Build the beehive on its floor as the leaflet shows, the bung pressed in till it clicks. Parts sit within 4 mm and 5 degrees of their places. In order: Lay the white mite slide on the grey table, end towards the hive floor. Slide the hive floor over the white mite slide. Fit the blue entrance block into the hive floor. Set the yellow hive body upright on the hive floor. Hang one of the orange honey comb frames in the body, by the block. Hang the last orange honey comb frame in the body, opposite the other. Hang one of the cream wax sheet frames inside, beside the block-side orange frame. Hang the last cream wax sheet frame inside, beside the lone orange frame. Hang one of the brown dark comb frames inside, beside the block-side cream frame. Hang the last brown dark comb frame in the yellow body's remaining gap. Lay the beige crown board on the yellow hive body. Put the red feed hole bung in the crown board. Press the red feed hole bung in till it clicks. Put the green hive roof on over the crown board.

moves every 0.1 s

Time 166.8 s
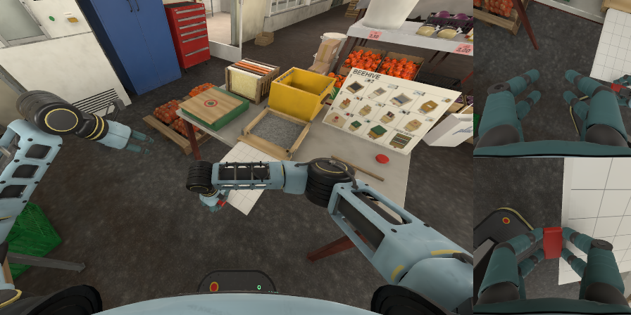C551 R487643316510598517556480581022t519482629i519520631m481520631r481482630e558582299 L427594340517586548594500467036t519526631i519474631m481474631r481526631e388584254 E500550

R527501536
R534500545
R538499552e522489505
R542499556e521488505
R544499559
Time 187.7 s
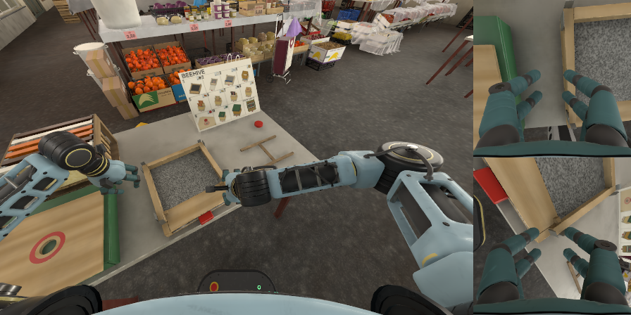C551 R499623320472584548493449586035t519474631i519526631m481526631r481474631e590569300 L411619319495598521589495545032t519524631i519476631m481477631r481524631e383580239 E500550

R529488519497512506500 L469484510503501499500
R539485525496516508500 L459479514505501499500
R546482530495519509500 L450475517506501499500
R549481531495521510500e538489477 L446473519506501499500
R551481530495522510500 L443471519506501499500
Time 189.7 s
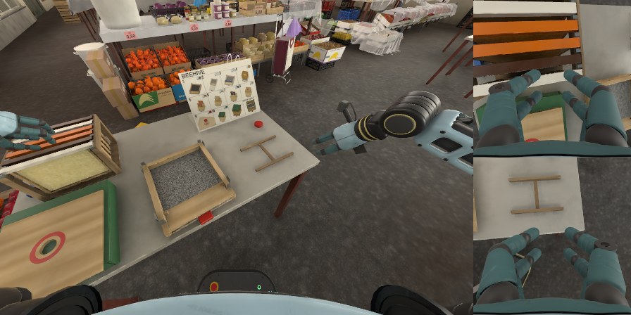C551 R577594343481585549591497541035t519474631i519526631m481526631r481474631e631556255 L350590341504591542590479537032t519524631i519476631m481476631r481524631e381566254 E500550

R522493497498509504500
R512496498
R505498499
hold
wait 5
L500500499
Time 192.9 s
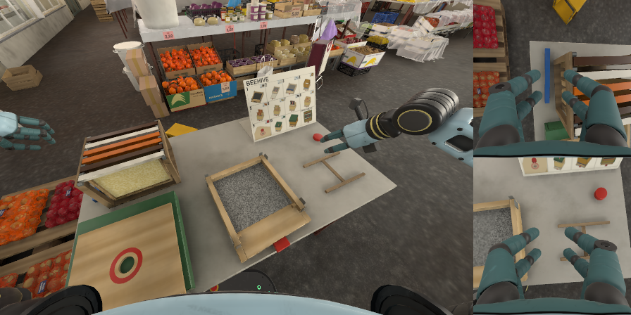C551 R581593343482586548594500535035t519474631i519526631m481526631r481474631e631555252 L349589341503591542591479537032t519524631i519476631m481476631r481524631e380566254 E500550

hold
hold
hold
hold
hold
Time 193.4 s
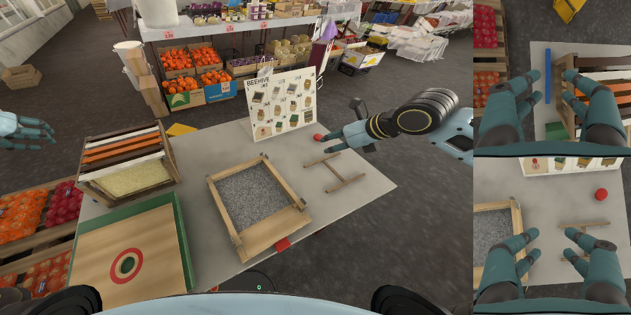C551 R582593343482586548594500535035t519474631i519526631m481526631r481474631e632555251 L350590341503591542590479537032t519524631i519476631m481476631r481524631e381566253 E500550

hold
L501509499
L501520498
L502536498
L502548498500500501500
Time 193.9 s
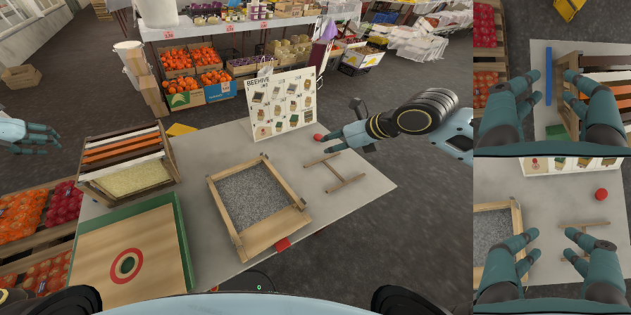C551 R582593343482586548594500535035t519474631i519526631m481526631r481474631e632555251 L350597341503591542591479537032t519524631i519476631m481476631r481524631e381567252 E500550

L502558497
L502563497501501501500
L502563497501501501500
L503560497
L502550497
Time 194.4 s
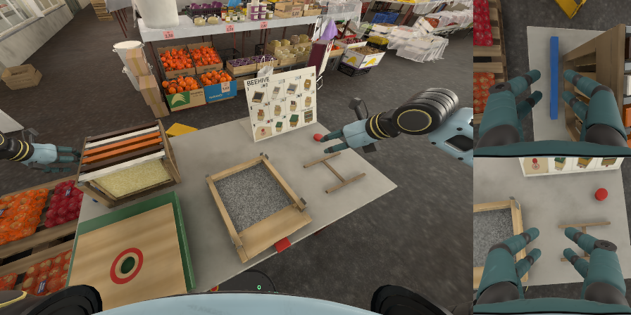C551 R582593343482586548594500535035t519474631i519526631m481526631r481474631e632555251 L351621340503590543591480536032t519524631i519476631m481476631r481524631e382573248 E500550

L502539497500500501500
L501524498
hold
hold
hold
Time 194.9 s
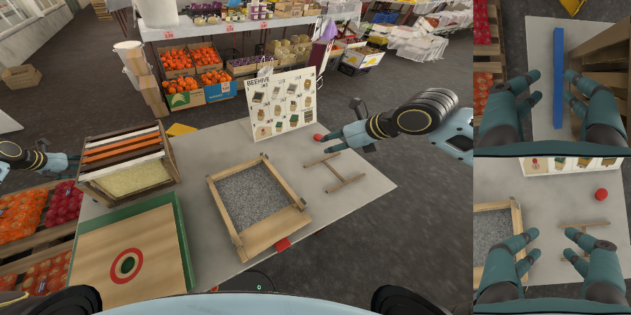C551 R582593343482586548594500535035t519474631i519526631m481526631r481474631e632555251 L351630340502590543591481536032t519524631i519476631m481476631r481524631e383577247 E500550

hold
hold
L504507504
L507515509
L509522514499500500500
L510524516
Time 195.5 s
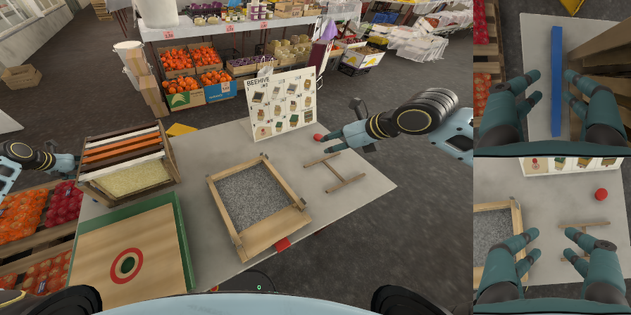C551 R582593343482586548594500535035t519474631i519526631m481526631r481474631e632555252 L352635343502591542591481536032t519524631i519476631m481476631r481524631e384580250 E500550

L509523515499500500500
L507521513t500494500i500506500m500505501r500495500
L505519510t500495499i500506499m500504499r500495499
L503517508t500483494i500525490m500524491r500476491
L502512505t500495500i500505500m500505500r500496500
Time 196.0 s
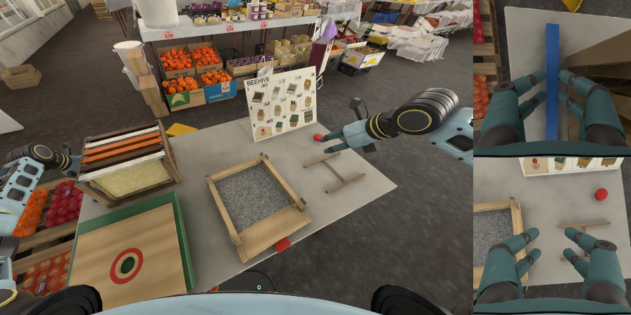C551 R582593343482586548594500535035t519474631i519526631m481526631r481474631e632555251 L354643348503591541591481536008t519513628i519489628m481485629r481515629e389585257 E500550

Li500502502m500498502r500502502
L501505501t500502503i500495504m500498502r500503502
Lt500488494i500519491m500523490r500478490
Lt500473483i500538471m500541472r500459472
Lt500471479i500542462m500545462r500454462
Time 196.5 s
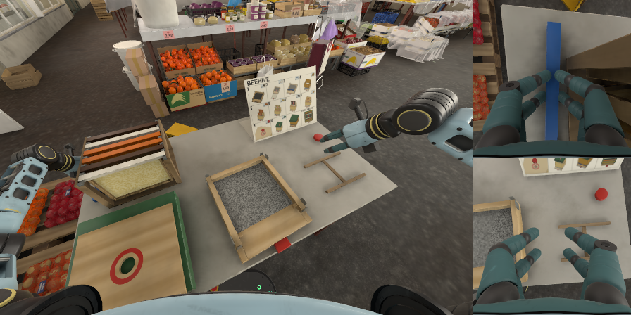C551 R582593343482586548594500535035t519474631i519526631m481526631r481474631e632555251 L355644348502591541591481536004t519511629i519491629m481485630r481515630e390585259 E500550

Lt499476485i500534473m500540471r500460472
Lt499475484i500537469m500542468r500459469
Lt499474482i500538467m500543466r500458467
Lm500543465
Li500538466
Lt500473481i500539465m500544464r500457465
L500497499t500472480i500540463m500545462r500456463
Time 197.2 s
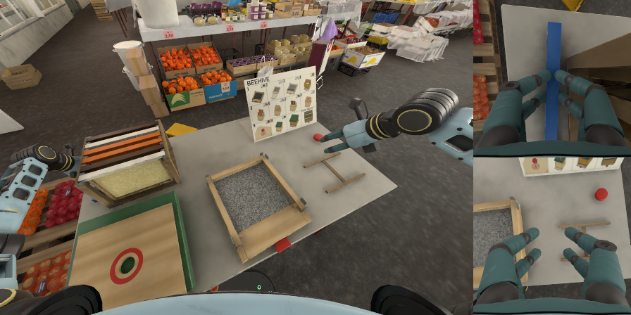C551 R582593343482586548594500535035t519474631i519526631m481526631r481474631e632555251 L355644349502591541591481536003t519511628i519491629m481485630r481515629e390585259 E500550

L498489498
L496479497t499471480i500541461m500545460r500455462
L489467495
L483458492
L478450490
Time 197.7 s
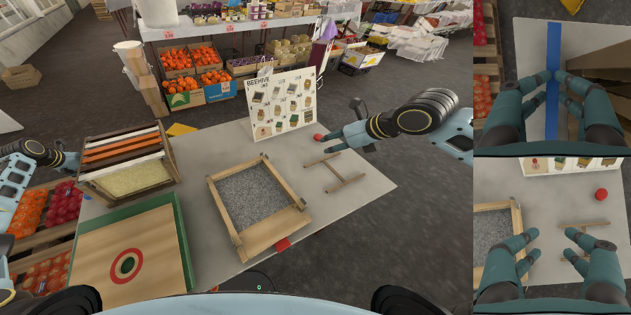C551 R582593343482586548594500535035t519474631i519526631m481526631r481474631e632555251 L352636347502591541591481537003t519511628i519491629m481485630r481514629e388582257 E500550

L478444490
L484440492
L491436495
L499433497500501500500e494476503
L508434498500502500500e494477502
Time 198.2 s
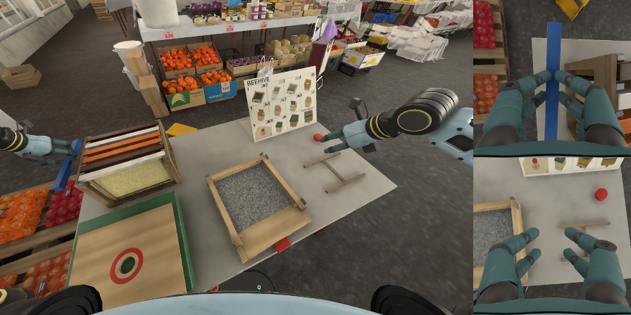C551 R582593343482586548594500535035t519474631i519526631m481526631r481474631e632555251 L346615345502591542591481536003t519511628i519491629m481485630r481514629e384573258 E500550

L523441497500505500500
L540451496500508501500
L556467495500512501500
L567482494500514501500
L573493494500515501500
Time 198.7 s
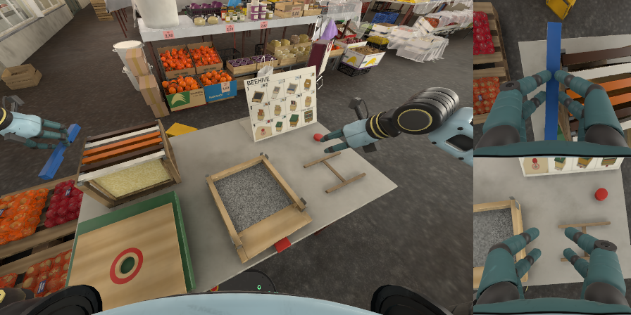C551 R582593343482586548594500535035t519474631i519526631m481526631r481474631e632555251 L361594344505591541595483526003t519511628i519491629m481485630r481514629e381568253 E500550

L576498494500516500500
L577500494501516500500
L577501494501516500500
L578501494501516500500
L577501494500516500500
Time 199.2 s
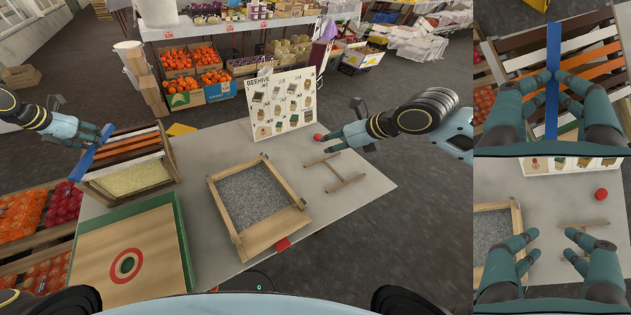C551 R582593343482586548594500535035t519474631i519526631m481526631r481474631e632555252 L391594343511591540599485506003t519511628i519491629m481485630r481514629e380568248 E500550

L577501494500517500500
L577500494501517501500
L577500495501516501500
L577499495501516501500
L577499495501516500500t499472481
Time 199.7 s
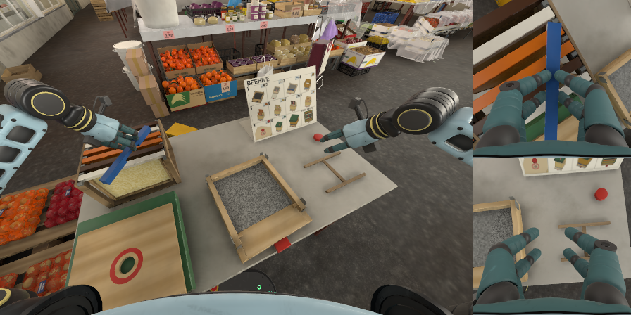C551 R582593343482586548594500535035t519474631i519526631m481526631r481474631e632555252 L421594342518591537598487484003t519511628i519491629m481485630r481514629e384575257 E500550

L577499495501516500500
L576499495501516501500
L576499495501516501500
L576499494501516501500
L576499493501516501500
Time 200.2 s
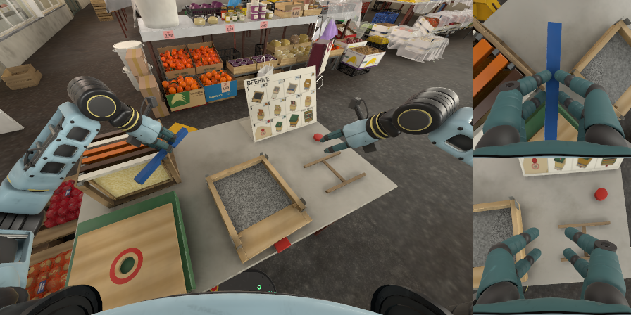C551 R581593343482586548594500535035t519474631i519526631m481526631r481474631e632555251 L451594340524591534592489463003t519511628i519491629m481485630r481514629e395582272 E500550

L575498490501516501500
L574498487501516501500
L572499482501516501500
L571499478501516501500e540501528
L570499473501516501500e535492527
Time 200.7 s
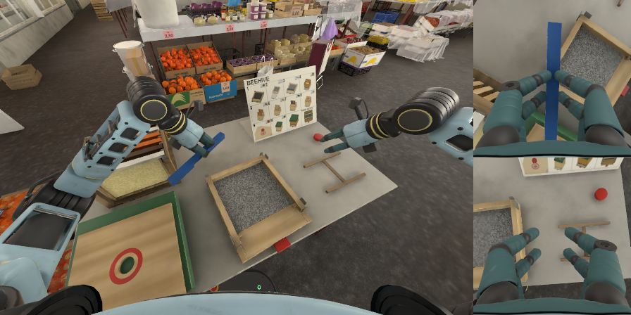C551 R581593343482586548594500535035t519474631i519526631m481526631r481474631e631555251 L481594336528592529583492444003t519511628i519491629m481485630r481514629e411585286 E500550

L568499469500516501500e535490525
L566499465500516501500e536493522
L563499461500516501500e540493520
L561499457501516500500e537489518
L558499454500515500500e539489516
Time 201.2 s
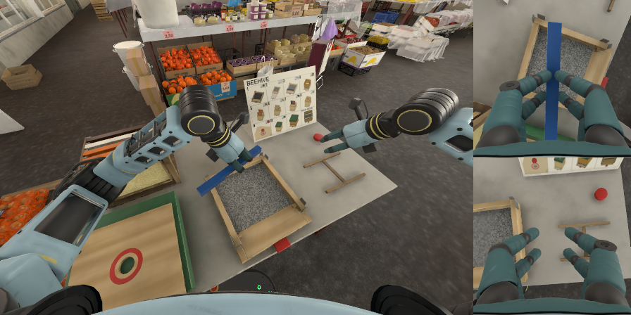C551 R581593343482586548594500535035t519474631i519526631m481526631r481474631e631555251 L508594322532592523569494427003t519511628i519491629m481485630r481514629e426582295 E500550

L557500452500515500500e542490514
L555500451500515501500
L553505452500514501500
L550511454500513501500
L541523462500511500500
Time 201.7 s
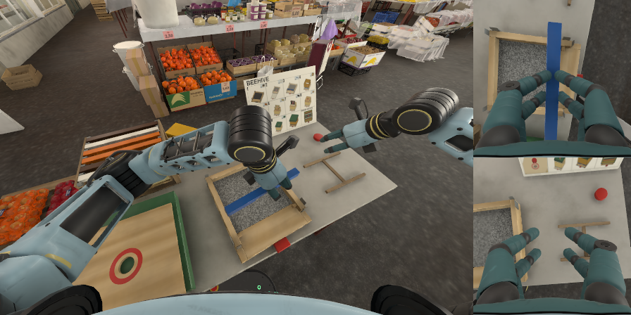C551 R581593343482586548594500535035t519474631i519526631m481526631r481474631e631555251 L530595304534593517553496415003t519511628i519491629m481485630r481514629e444579300 E500550

L531535471500509500500
L518544481
L509549489m500546458
L503551495
L500551498
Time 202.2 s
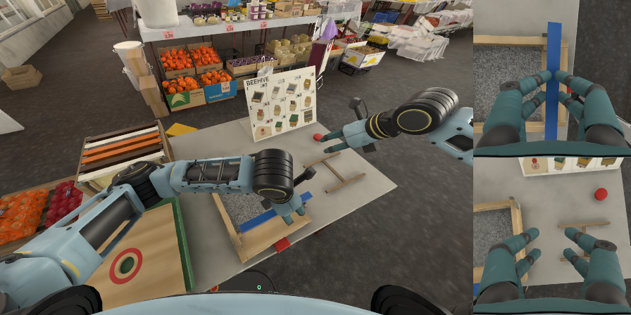C551 R581593343482586548594500535035t519474631i519526631m481526631r481474631e631555251 L539612297534593514546496412003t519511628i519491629m481485630r481514629e448586297 E500550

L499546498
L499539498
L498526499
hold
hold
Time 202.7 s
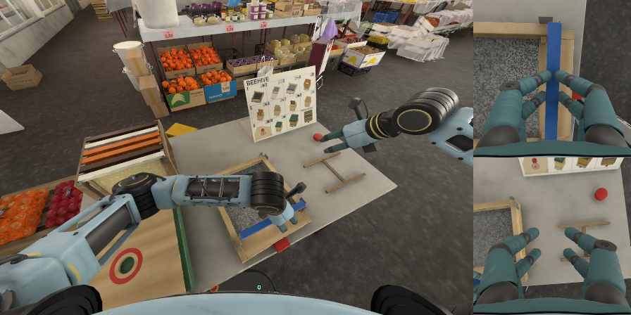C551 R581593343482586548594500535035t519474631i519526631m481526631r481474631e631555251 L539626297535593514546496411003t519511628i519491629m481485630r481514629e445592294 E500550

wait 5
L498499499
hold
hold
hold
L499503500499499500500
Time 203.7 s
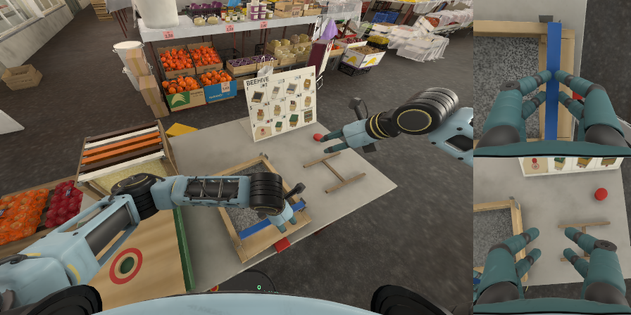C551 R581593343482586548594500535035t519474631i519526631m481526631r481474631e631555251 L539627297535593514546496412003t519511628i519491629m481485630r481514629e445592293 E500550

L499507500498498500500
L499510499
L499512499t500472482i500541460
L499512499
L499512499
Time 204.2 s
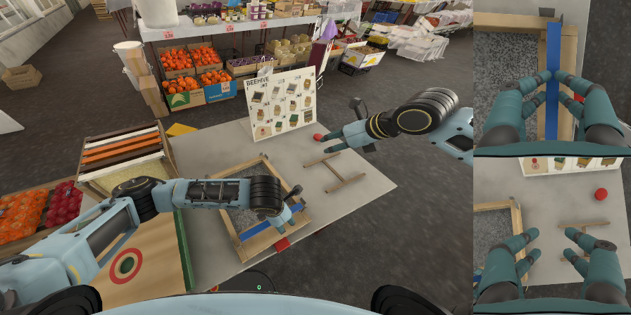C551 R581593343482586548594500535035t519474631i519526631m481526631r481474631e631555251 L539630297534593513548494412003t519511628i519491629m481485630r481514629e445593292 E500550

L499513499
L499514499
L499514499
L499513499
L499509499t499473483m500545459r500456463
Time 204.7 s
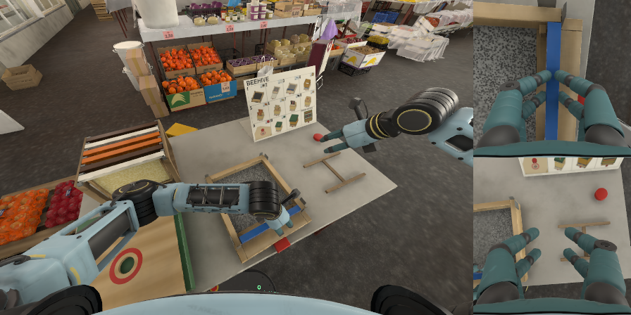C551 R581593343482586548594500535035t519474631i519526631m481526631r481474631e631555251 L539636297535593513548494412003t519511628i519491629m481486630r481514629e444595291 E500550

L499505499
hold
hold
Lt500479488i500534473m500538472r500463475
Lt500492497i500513493m500515493r500486494
Lt500501500i500499500m500499500r500501500
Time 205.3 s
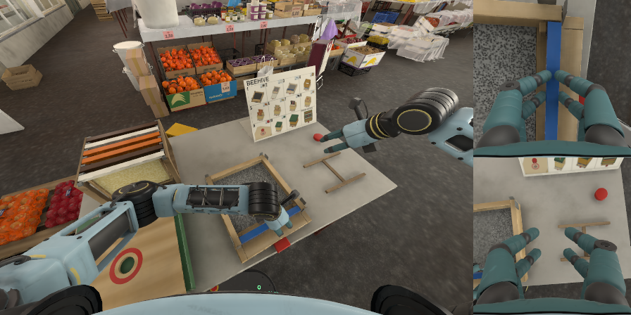C551 R581593343482586548594500535035t519474631i519526631m481526631r481474631e631555251 L539637297535593513548494412004t519511628i519491629m481485630r481515630e444596291 E500550

Lt500504500i500497500m500497500r500503500
Lt500506500i500494500m500496500r500505500
Lt500510501i500486501m500493500r500508500
Lt500508502i500488502m500493501r500507501
Lt500506502i500491502m500496501r500504501
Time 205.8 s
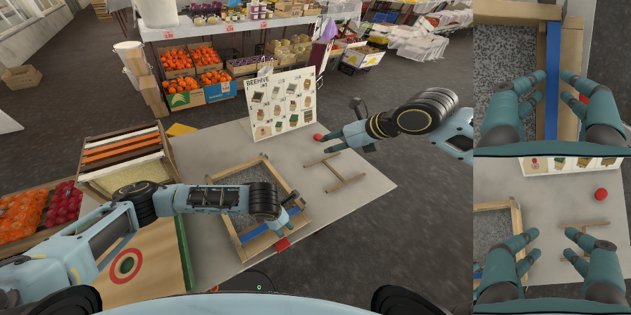C551 R581593343482586548594500535035t519474631i519526631m481526631r481474631e631555251 L539637297534593513548494412023t519520629i519481630m481478630r481523630e444596291 E500550

L499498499t500504501
L496490498t499502501
L492479496i500498500
L489468496
L488458495
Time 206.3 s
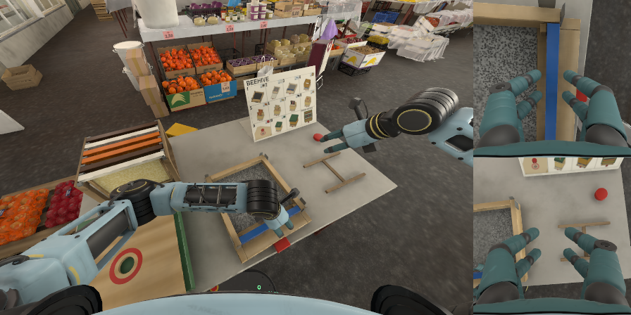C551 R581593343482586548594500535035t519474631i519526631m481526631r481474631e631555251 L537632296535593513548494412031t518524631i519476631m481476631r481524631e443595291 E500550

L490448497
L491442500500499500500t500502500i500498500m500498500r500502500
L485442509500497500500
L474448519501494500500e487478511
L461461530502492499500
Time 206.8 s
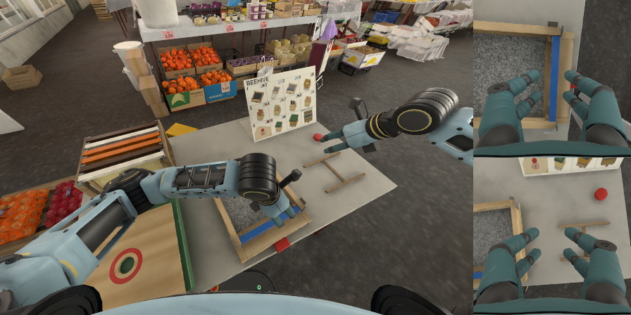C551 R581593343482586548594500535035t519474631i519526631m481526631r481474631e631555251 L532611298535593514550494414035t518525631i519474631m481475631r481526631e441588295 E500550

L450474539503490499500
L444484544503488499500
L442489546503487499500
L440491545503487500500
L439491544503487500500
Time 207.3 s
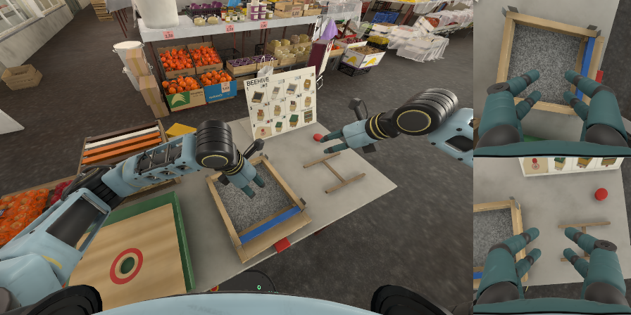C551 R581593343482586548594500535035t519474631i519526631m481526631r481474631e631555251 L511604315534591523563496422035t518526631i519474631m481474631r481526631e423585293 E500550

L437491541503487500500
L435491539503487499500
L433491535503486499500e453488475
L431491531504486499500
L430491526504486500500
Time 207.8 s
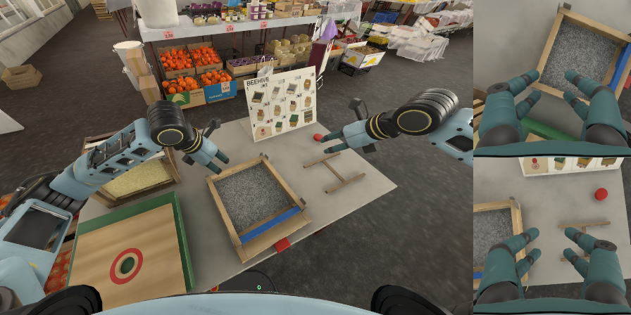C551 R581593343482586548594500535035t519474631i519526631m481526631r481474631e631555251 L488601329531590531575497433035t518526631i519474631m481474631r481526631e405581284 E500550

L429491522504486500500
L427491518503486500500
L426491515503486499500
L425491511503486499500
L426490508503487499500
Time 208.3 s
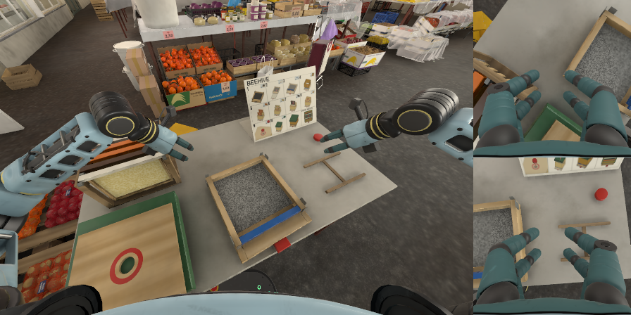C551 R581593343482586548594500535035t519474631i519526631m481526631r481474631e632555251 L456597338525588541587499450035t518526631i519474631m481474631r481526631e389575268 E500550

L427490507503487500500
L431491506503488500500
L441492505503489500500
L454494503502491500500
L471496502
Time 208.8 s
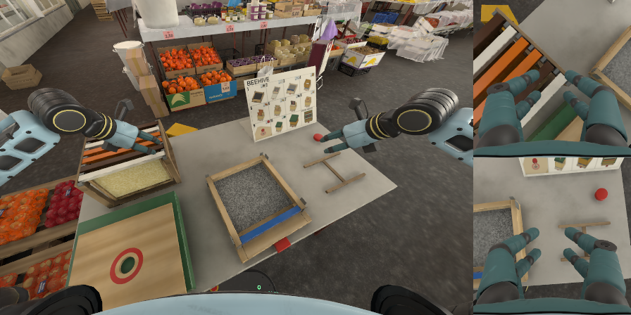C551 R582593343482586548594500535035t519474631i519526631m481526631r481474631e632555251 L431594341518586547594499465035t518526631i519474631m481474631r481526631e380564252 E500550

L485497501501497500500
hold
L498499499
hold
L500500498
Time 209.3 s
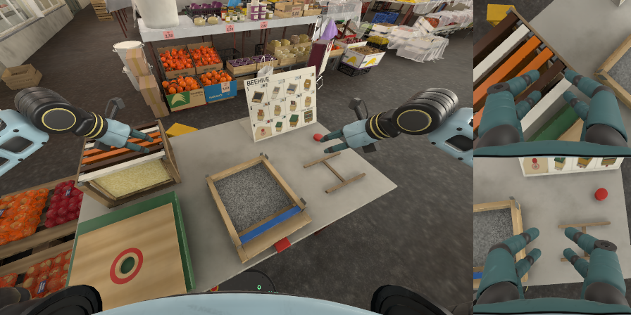C551 R581593343482586548594500535035t519474631i519526631m481526631r481474631e632555251 L427593341517586549594500467035t518526631i519474631m481474631r481526631e379562249 E500550

hold
B502496497
B504490491
B507483483
B511476477
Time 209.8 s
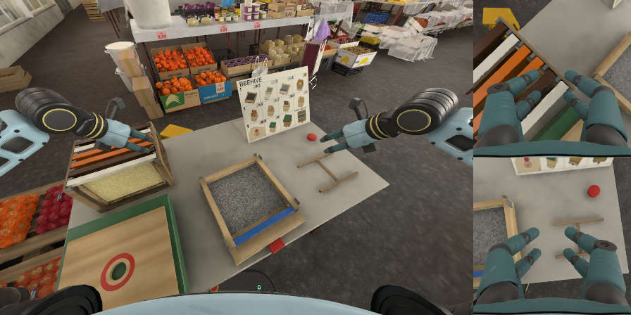C551 R582593343482586548594500535035t519474631i519526631m481526631r481474631e631555253 L427593341518586549594499467035t518526631i519474631m481474631r481526631e379562248 E500550

B514468471
B516462465
B518457459
B520452455
B521446451
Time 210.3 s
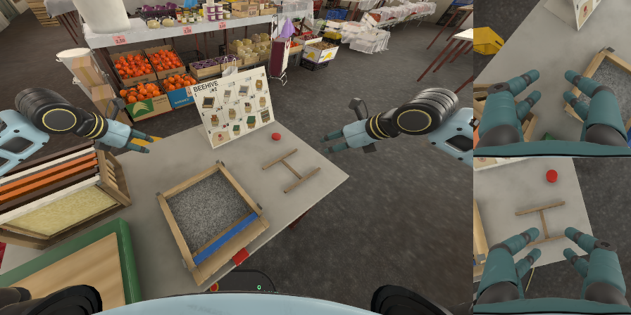C551 R582593343482586548594500535035t519474631i519526631m481526631r481474631e629555252 L427593341517586549594500467035t518526631i519474631m481474631r481526631e377562246 E500550

B522442447
B524439443
B525437441
B526435440
B526434439
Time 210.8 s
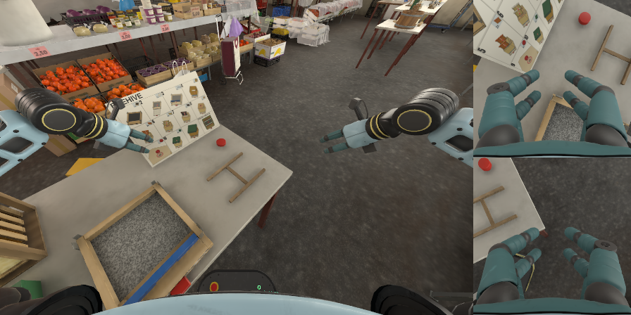C551 R582593343482586548594500535035t519474631i519526631m481526631r481474631e628555252 L427593341517586548594500467035t518526631i519474631m481474631r481526631e376562244 E500550

B526434438
B525434439
B525436441
B524438443
B523441445
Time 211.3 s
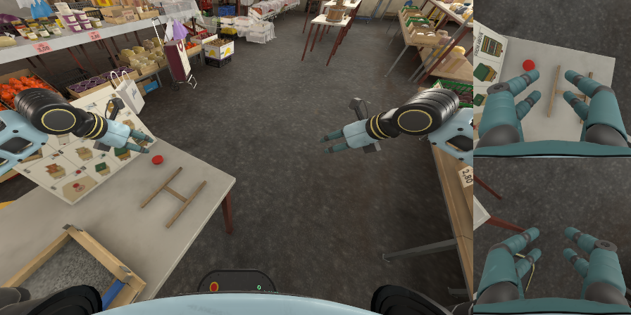C551 R581593342482586548594500535035t519474631i519526631m481526631r481474631e628555252 L427593340517586548594500467035t518526631i519474631m481474631r481526631e375562245 E500550

B522445449
B520450454
B518456458
B516461463
B514467469
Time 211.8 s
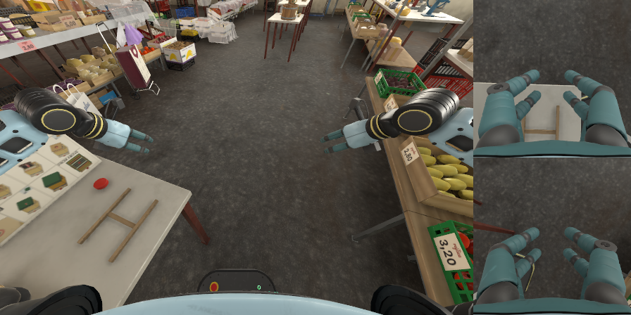C551 R581593342482586548594500535035t519474631i519526631m481526631r481474631e629555251 L427593340517586548594500467035t518526631i519474631m481474631r481526631e377562247 E500550

B511474476
B508481482
B505488488
B503495495
B504498501
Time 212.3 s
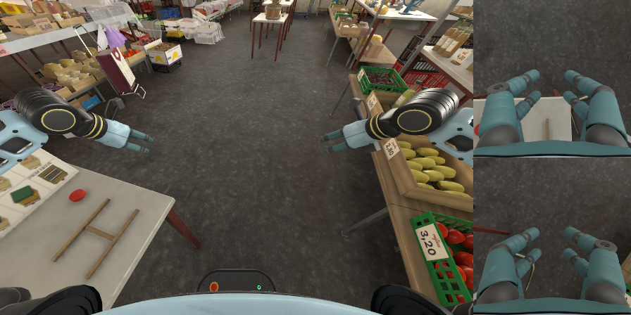C551 R581593343481586548594500535035t519474631i519526631m481526631r481474631e631555251 L426593341517586549594500467035t518526631i519474631m481474631r481526631e378562249 E500550

B509497505
B516493507
B524490510
B530488513
B536486516
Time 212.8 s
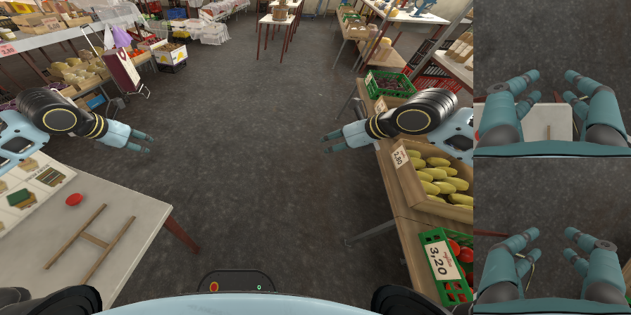C551 R581593343482586548594500535035t519474631i519526631m481526631r481474631e631555249 L427593341517586549594500467035t518526631i519474631m481474631r481526631e379562249 E500550

B542484518
B547482520
B552480522
B555478524
B558478525
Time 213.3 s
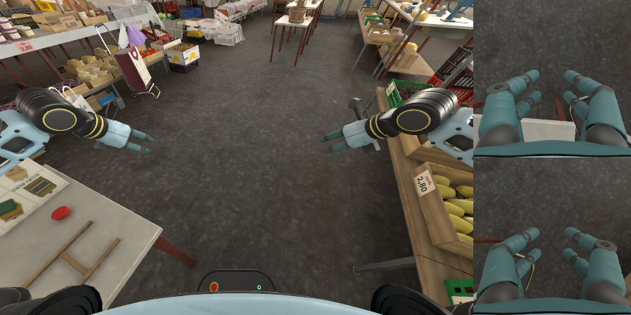C551 R581593343482586548594500535035t519474631i519526631m481526631r481474631e631555247 L427593341517586549594500467035t518526631i519474631m481474631r481526631e378562248 E500550

B561477526
B562476527
B562476527
B562477527
B562477527
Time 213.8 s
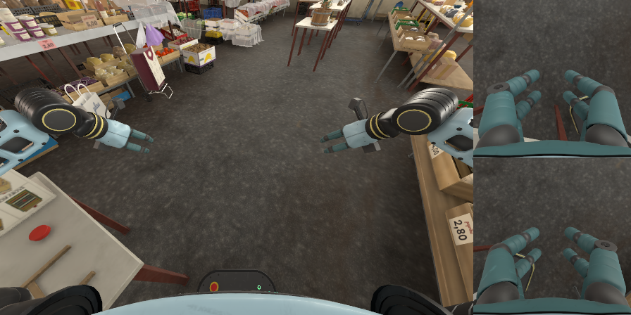C551 R581593343482586548594500535035t519474631i519526631m481526631r481474631e630555247 L427593341517586549594500467035t518526631i519474631m481474631r481526631e378562247 E500550

B559477526
B556478524
B553480523
B549481521
B544483519
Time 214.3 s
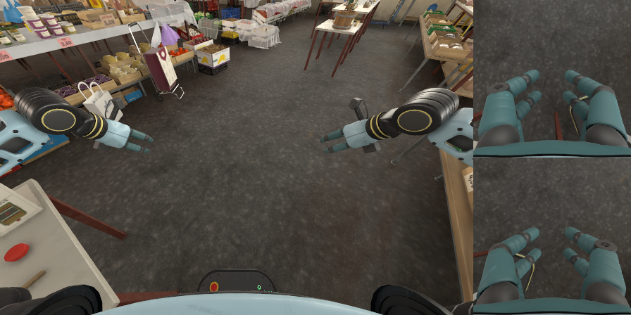C551 R581593342482586548594500535035t519474631i519526631m481526631r481474631e631555248 L427593340517586548594500467035t518526631i519474631m481474631r481526631e378562247 E500550

B538485517
B532488514
B526490511
B519492508
B512495505
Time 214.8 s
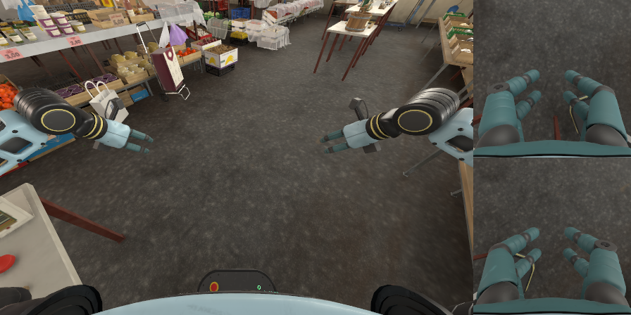C551 R581593342482586548594500535035t519474631i519526631m481526631r481474631e631555249 L427593340517586548594500467035t518526631i519474631m481474631r481526631e379561248 E500550

B505498503
B503500502
B506500503
B511500506
B516500509
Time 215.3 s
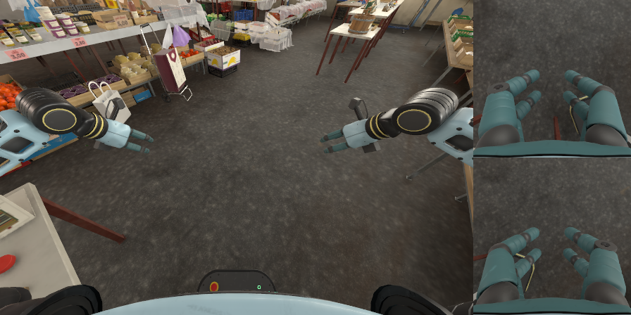C551 R582593343482585549594500535035t519474631i519526631m481526631r481474631e632555251 L427593341517586549594500467035t518526631i519474631m481474631r481526631e380562250 E500550

B521500512
B525500514
B529500517
B534500519
B538500521
